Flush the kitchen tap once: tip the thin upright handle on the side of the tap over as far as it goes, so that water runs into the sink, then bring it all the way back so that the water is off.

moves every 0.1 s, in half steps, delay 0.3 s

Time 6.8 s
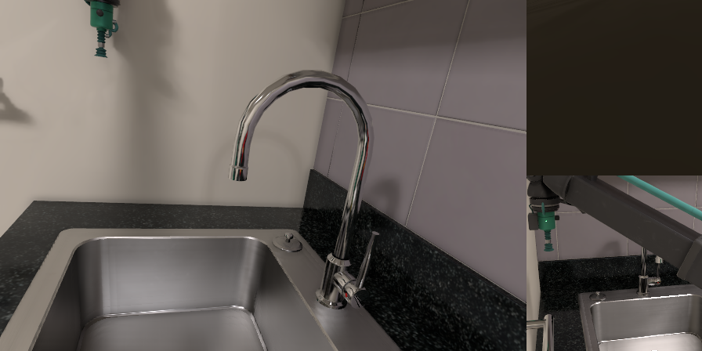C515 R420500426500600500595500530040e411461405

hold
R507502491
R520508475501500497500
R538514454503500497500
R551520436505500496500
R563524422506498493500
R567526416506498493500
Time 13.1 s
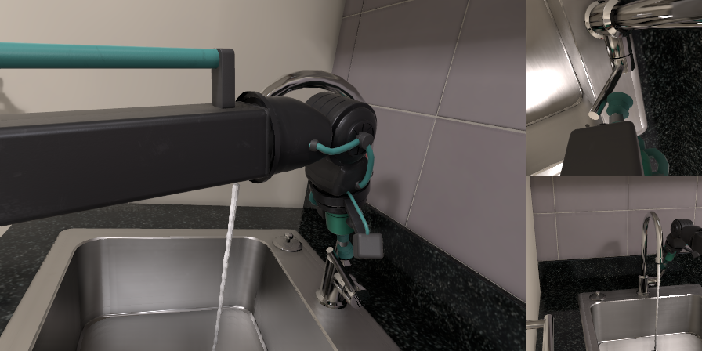C515 R539553354531590531587460528040e502513326

hold
hold
hold
hold
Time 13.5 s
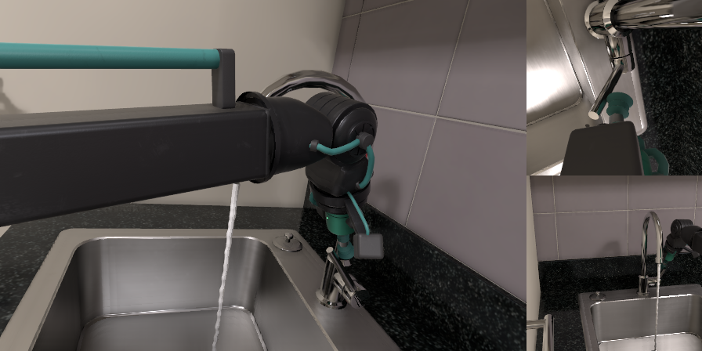C515 R539553354531590531587460528040e503513326

hold
hold
R496486500
R496470502
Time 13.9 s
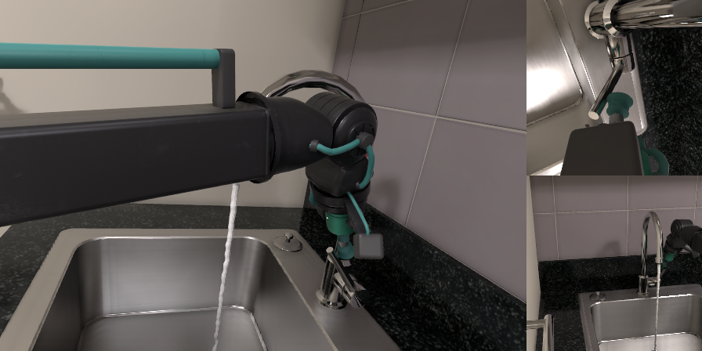C515 R539553354531590531587460528040e503513326

R486458497
R470466491
R453488487
R446512485
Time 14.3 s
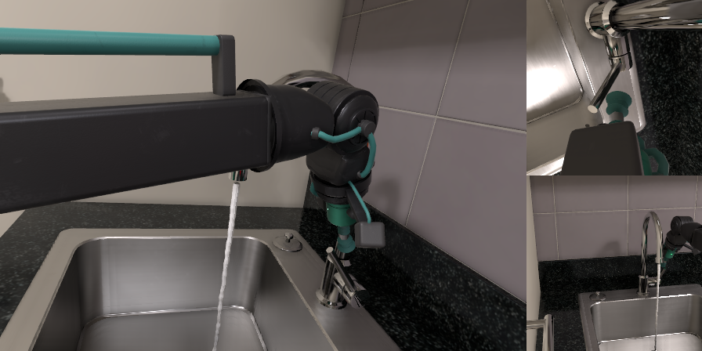C515 R537548354531590531588461528040e502509326

R458536487
R477546492
R500544500
R518536506
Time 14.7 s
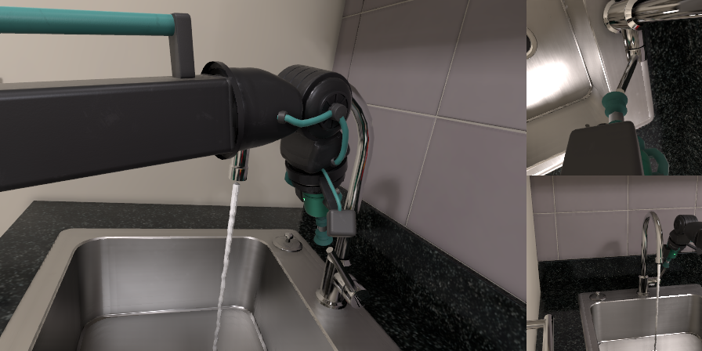C515 R527551350531590531587461528040e492510323

R525522507
R525504507
R523488508
R525480509
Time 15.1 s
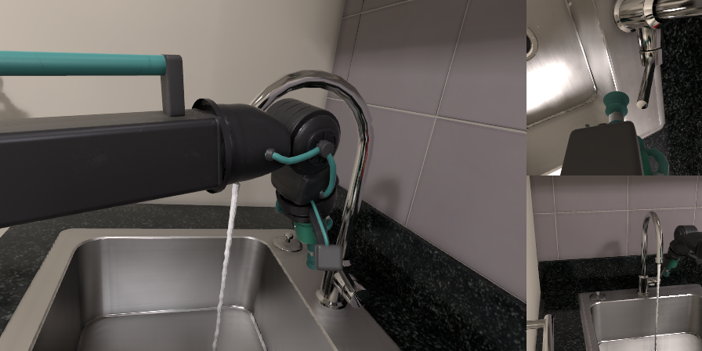C515 R530557351531590531588461528040e494517323

R532476511
R535478512
R538480513
R538484513
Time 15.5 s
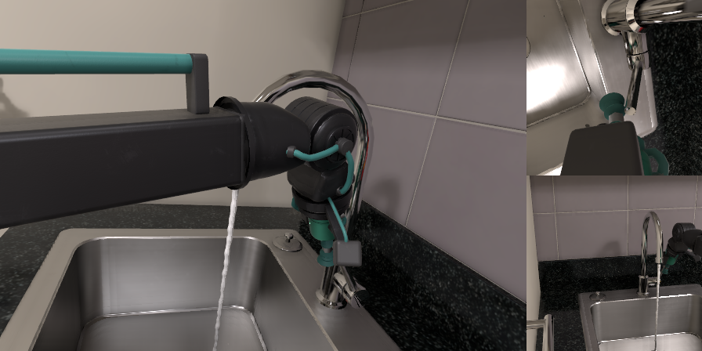C515 R536553353531590531588461528040e499514325

R539488512
R538492513
R531496511
R525498509500500500500
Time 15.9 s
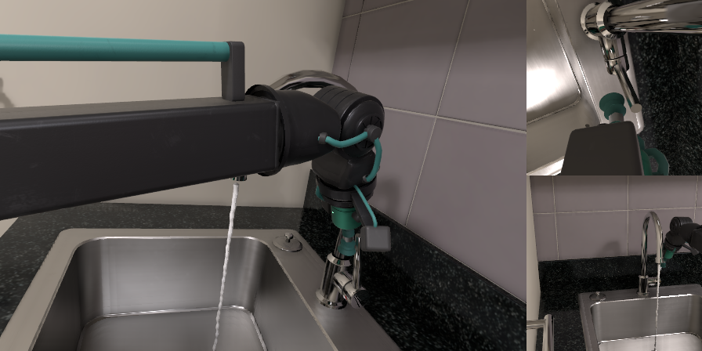C515 R542551355530590531588461528040e506511327

hold
hold
hold
hold
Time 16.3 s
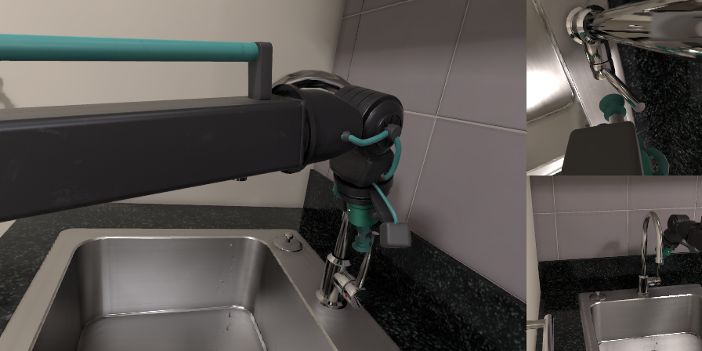C515 R546550356530590531588461528040e510511329

R490494496
R469488487
R446478474
R437466467
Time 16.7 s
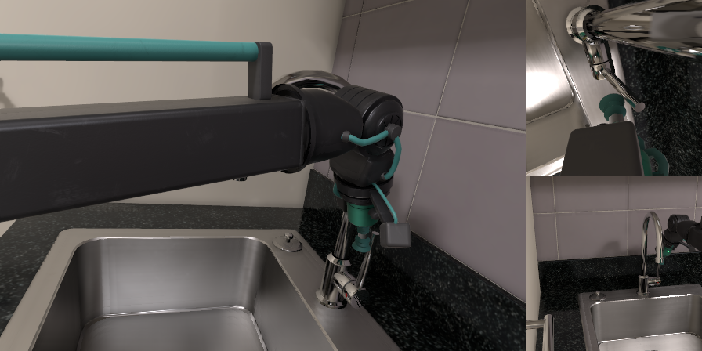C515 R545550356530590531588461528040e509510328

R442458463
R451454466
R464462471
R475472480
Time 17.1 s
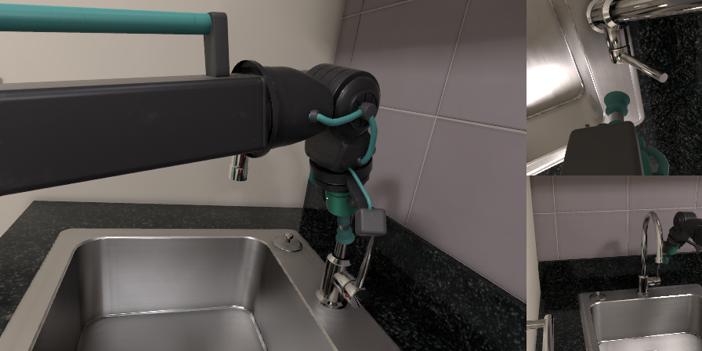C515 R533543349531590531588461528040e498505322

R487488490
R497496497
hold
hold
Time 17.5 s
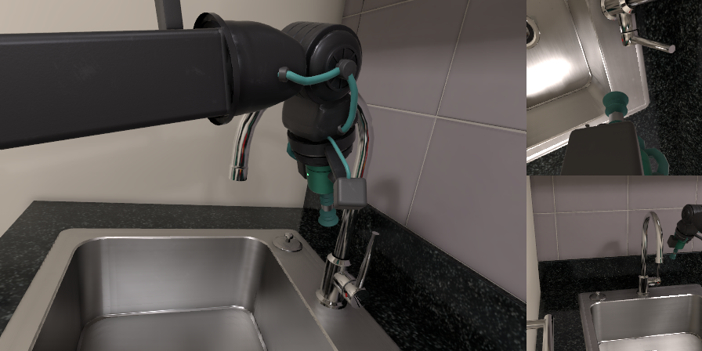C515 R528538345530590531588461528040e493500318

hold
hold
hold
R500500500
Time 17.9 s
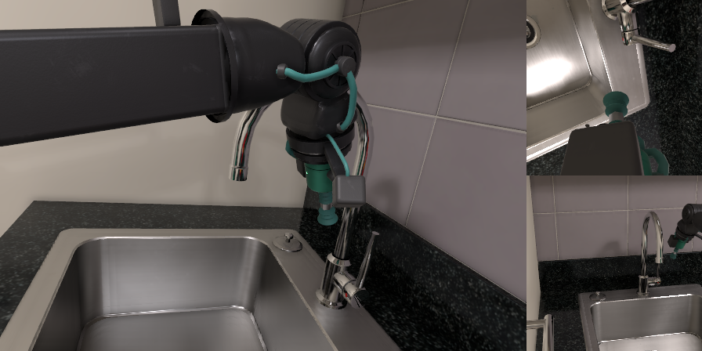C515 R528538345530590531588461528040e493500318

hold
hold
hold
hold
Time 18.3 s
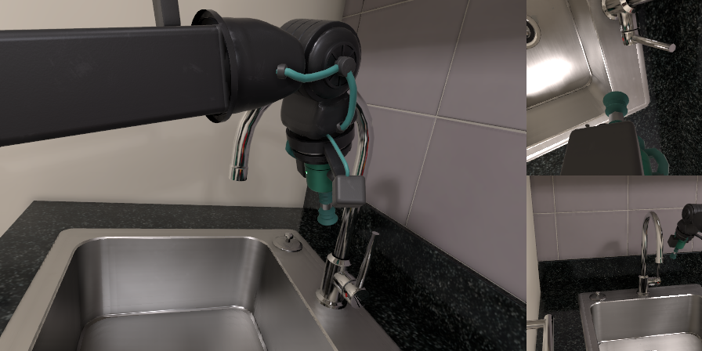C515 R528538345530590531588461528040e493500318

hold
hold
hold
hold
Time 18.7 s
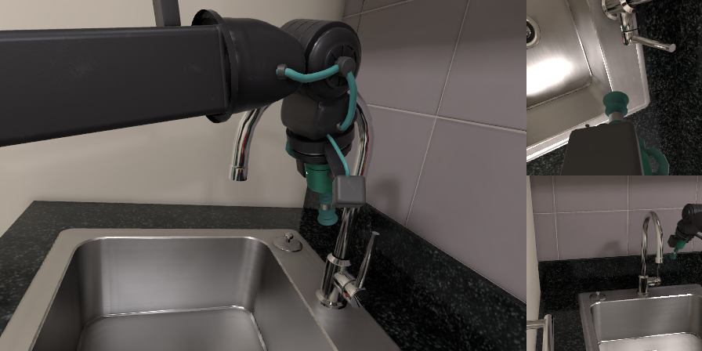C515 R528538345530590531588461528040e493500318

hold
hold
hold
hold
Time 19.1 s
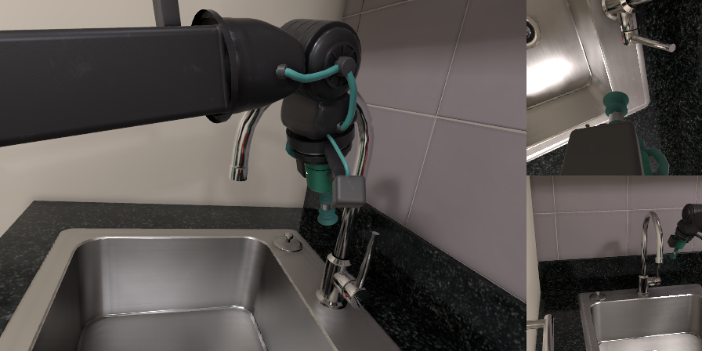C515 R528538345530590531588461528040e493500318

done
